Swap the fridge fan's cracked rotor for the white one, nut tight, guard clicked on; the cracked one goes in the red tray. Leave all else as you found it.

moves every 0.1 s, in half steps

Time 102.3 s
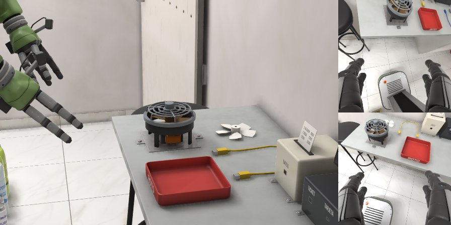C521 R441612527560574530552493415126t518426647i518574647m482574647r482426647e337586475 L421612604550583475499472404126t518574647i518426647m482426647r482574647e340604580

Lt500499500i500501500m500501500r500499500
R505496505496494497500t500506500i500494500m500494500r500506500 L505498505500496500500t500494500i500506500m500506500r500494500
R510492515489484493500t500512500i500489500m500489500r500511500 L512496513500492500500t500488500i500512500m500512500r500488500
R519486526478470489500i500489500m500489500r500511500 L523492523500484502500t500488500i500512500m500512500r500488500e516498516
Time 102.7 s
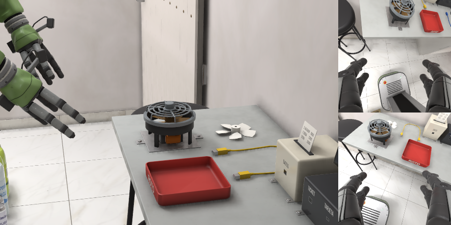C521 R443611529560574531559486420115t518435647i518566647m482566647r482434647e340587475 L422612606551583477503472404115t518565647i518435647m482435647r482565647e341604581

R529480535468458484500t500509499i500489499m500489499r500511499e560534514 L533490534499478504500t500491500i500511500m500511500r500489500e525500525
R536474544461448479500t500506500i500489500m500489500r500511500 L542488543498472502500t500494500i500511500m500511500r500489500e538504531
R541472549456440475500t500505500i500489500m500489500r500511500 L547486548498466502500t500495500i500511500m500511500r500489500
R543468551456438473500t500506500i500488500m500488500r500512500 L549482550498464502500t500495500i500511500m500511500r500489500
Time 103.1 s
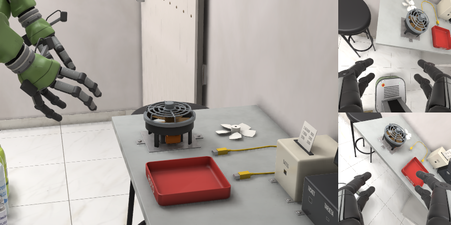C521 R451605539560573533579455459094t518443647i518553647m482553647r482447647e355595479 L432609616553584487525470408093t518557647i518448647m482448647r482552647e349605588

R541466551456438473500t500507500i500489500m500489500r500511500 L549484552500464500500t500494500i500511500m500511500r500489500
R539466551454438474500t500508500i500489500m500489500r500511500 L549484552500466498500t500492500i500511500m500511500r500489500
R539468551454438472500t500508500i500488500m500488500r500512500 L549482550498466498500t500492500i500511500m500511500r500489500
R541468551456438471500t500508500i500488500m500488500r500512500 L547482550498464498500t500491500i500512500m500512500r500488500
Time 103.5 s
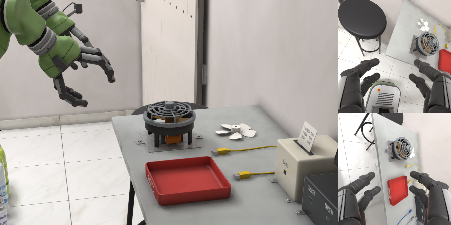C521 R460598551558573536573434516071t518452647i518539647m482539647r482461647e372599490 L443605628554584500548469418072t518548647i518460647m482460647r482540647e360605596

R541468549456438471500t500509500i500488500m500488500r500512500 L547484550499464496500t500491500i500512500m500512500r500488500
R539468549458438471500t500509500i500495500m500495500r500505500 L549484548499464494500t500491500i500512500m500512500r500488500
R539466549458438469500t500510500i500495500m500495500r500505500 L549482550499464492500t500491500i500505500m500505500r500495500
R539466549457438467500t500512500i500496500m500496500r500504500 L547482550499466490500t500488500i500506500m500506500r500494500
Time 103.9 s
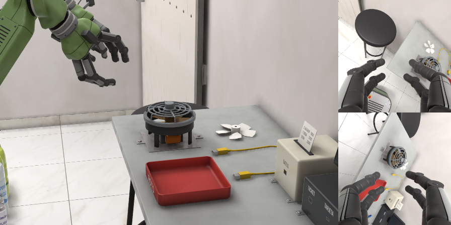C521 R469591562557572539538435565052t518464647i518531647m482531647r482469647e387598501 L454602639556582514567466434050t518537647i518471647m482471647r482529647e370604602

R539466549457438467500t500504500i500493499m500493499r500507499 L547482548498466488500t500488500
R539468549457438467500t500515496i500475492m500475492r500525492 L547484548496466488500t500496499i500508498m500508498r500492498
R539468549457438467500t500503500i500499500m500499500r500501500 L547482548498466488500t500485495i500525491m500525491r500475491
R539466549457438465500t500511498i500490497m500490497r500510497e559484549 L542484545498470488500t500497499i500504499m500504499r500496499
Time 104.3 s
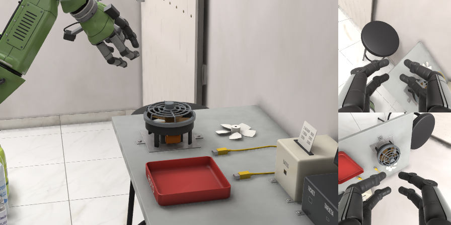C521 R477585572556572542494454588025t518475645i518516643m482516643r482484643e400595512 L463599649557578525577459452031t518527646i518480645m482480645r482520645e379603606

R539466549459438465500t500497502i500512504m500512504r500488504e557486549 L535486540498474488500t500486497i500513496m500513496r500487496e522500511
R534468546461442467500i500508502m500508502r500492502 L528488531499480490500t500504502i500486504m500486504r500513504e522494511
R531470540466450470500e527488525 L519490520499486494500t500504502i500489503m500489503r500511503e519496508
R524478531473460475500e532482528 L509494509501492496500e511498505
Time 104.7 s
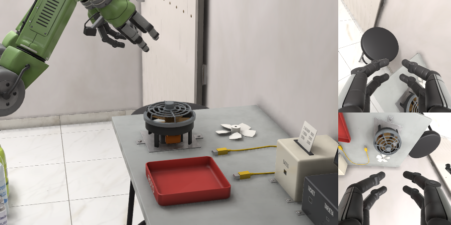C521 R485579583555571544448487584037t518473647i518526647m482526647r482474647e411591521 L470597657557575532581454465026t518522646i518480645m482480645r482519645e385602609

R517482520482472482500i500502500m500502500r500498500e520492516 L502494502502496498500e504500499
R507490509491484491500e516496512 L498498498e502498500
R500494502496494497500
hold
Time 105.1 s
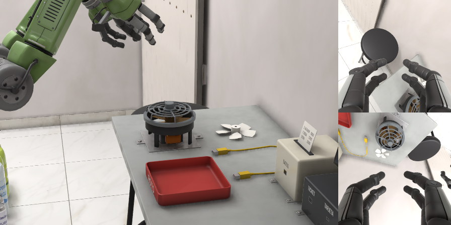C521 R488577586554571545436500577040t518472647i518528647m482528647r482472647e415590525 L471597657557575534581453466034t518525647i518475646m482475646r482525646e385601609

hold
R499500496
hold
L498498496
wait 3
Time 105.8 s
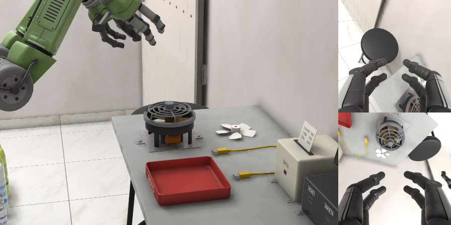C521 R488577586554571545436500577040t518472647i518528647m482528647r482472647e415590524 L471597657557575534581453466034t518525647i518475646m482475646r482525646e385602609

B504500500
B514500500
L500500498 B523500500
B525500500
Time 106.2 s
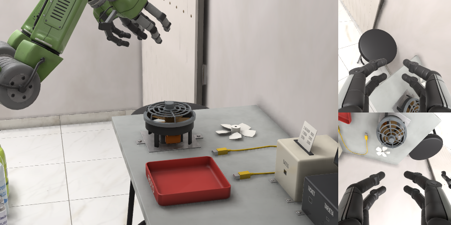C521 R494576587555571545436501577040t518472647i518528647m482528647r482472647e420590526 L476596659558574534581453466034t518525647i518475646m482475646r482525646e390602610

B519500500
hold
hold
L479486493
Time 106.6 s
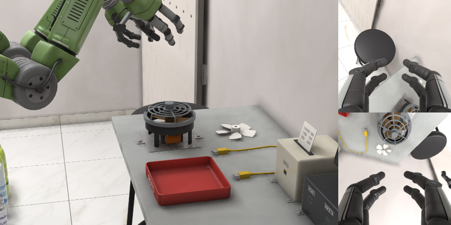C521 R499577589554571545436500577040t518472647i518528647m482528647r482472647e424590527 L481597660557575534582453466034t518525647i518475646m482475646r482525646e394602611

hold
hold
hold
hold
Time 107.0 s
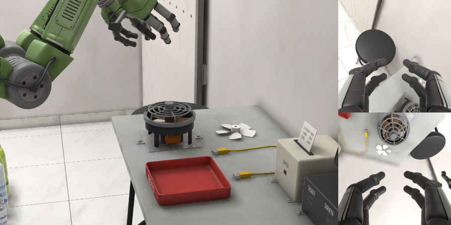C521 R498577588554571545436500577040t518472647i518528647m482528647r482472647e424590527 L480597660557575534581453466034t518525647i518475646m482475646r482525646e394602611

hold
hold
hold
R496498497 L496498497
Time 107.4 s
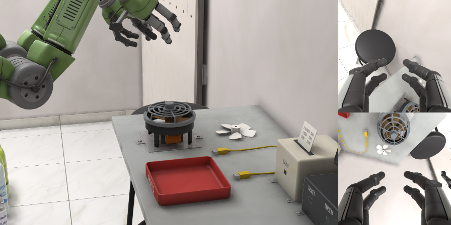C521 R497577588554571545436500577040t518472647i518528647m482528647r482472647e424590527 L480596660557575534581453466034t518525647i518475646m482475646r482525646e394602611

R500510498e504510501 L500510498e504510501
R502526500e502526502 L502526500e504526501
R502540500e502538500 L502540500e502538500
R500548498e498546498 L500548498e498544498
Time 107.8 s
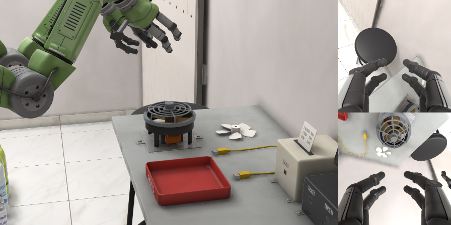C521 R498582589554571545436500577040t518472647i518528647m482528647r482472647e424595527 L480602660557575534582453466034t518525647i518475646m482475646r482525646e394607611

R498552496e496550497 L498552496e496548497
R496546497e500546498 L496544497e500546500
R498542496e502544502 L496540499e502544502
R498542498e502544502 L498542500e502544502
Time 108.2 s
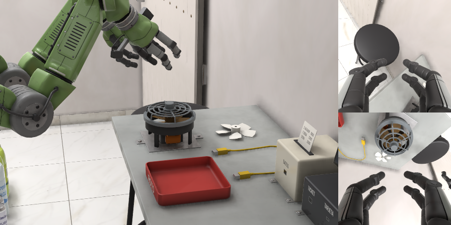C521 R498594588554571545436500577040t518472647i518528647m482528647r482472647e424605527 L480614660557575534581453466034t518525647i518475646m482475646r482525646e394617611

R500544500e502544500 L500546498e500544500
R500542498e502542502 L500542498e502542500
R498540498e502542502 L498540498e502542500
R498536498e502540502 L498536498e504540501
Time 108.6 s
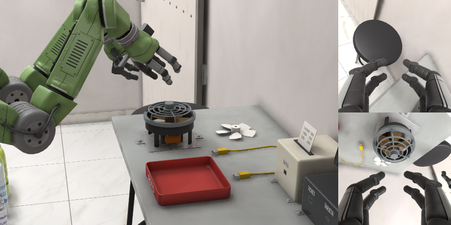C521 R498604589554571545436500577040t518472647i518528647m482528647r482472647e424615527 L480624660557575534581453466034t518525647i518475646m482475646r482525646e393626611

R498528498e504534503 L498528498e506538503
R498516496e506522503 L498514498e506522503
R498504498
hold
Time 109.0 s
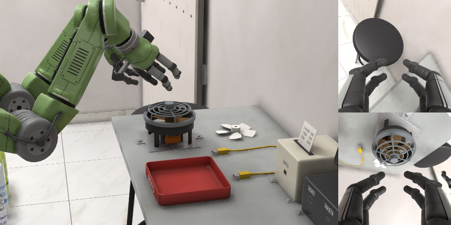C521 R498607589554571545436500577040t518472647i518528647m482528647r482472647e425620527 L480626660557575534581453466034t518525647i518475646m482475646r482525646e394632611

hold
hold
R500502498t500501500i500499500m500499500r500501500
R504512501t500503499i500496499m500496499r500504499
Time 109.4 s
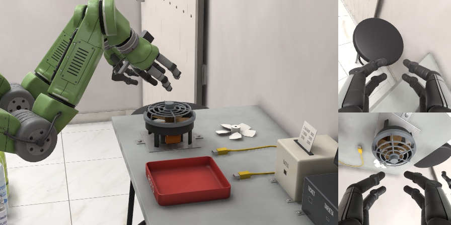C521 R498607589554571545436500577039t518473647i518528647m482528647r482472647e424620527 L480627660557575534581453466034t518525647i518475646m482475646r482525646e394631611

R509524505t500507498i500490497m500490497r500510497
R513540508t500501500i500499500m500499500r500501500
R515548510t500498501r500498501
R513544510502500500500
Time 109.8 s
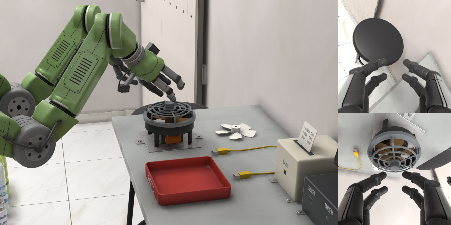C521 R501615591554571545436500577033t518475646i518524646m482524646r482476646e424623526 L480627660557575534581453466034t518525647i518475646m482475646r482525646e394631611

R509534509
R507524505
R504514503
R500506500
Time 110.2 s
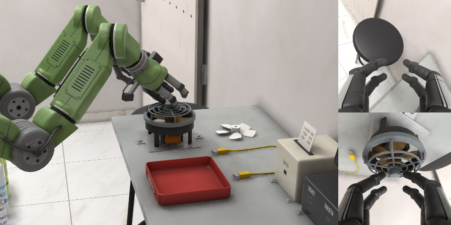C521 R503621592554571545436500577036t518473647i518526646m482526646r482474647e423625526 L480627660557575534581453466034t518525647i518475646m482475646r482525646e394631611

hold
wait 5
R498498496
hold
hold
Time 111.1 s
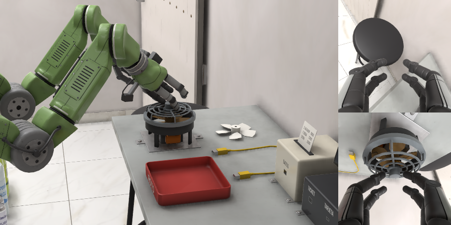C521 R503621592554571545436500577036t518473647i518526646m482526646r482474647e422625525 L480627660557575534581453466034t518525647i518475646m482475646r482525646e394631611

hold
Rt500506500i500495500m500495500r500506500
Rt500512500i500489500m500489500r500511500
Rt500513500i500488500m500488500r500512500
Rt500503500i500498500m500498500r500502500
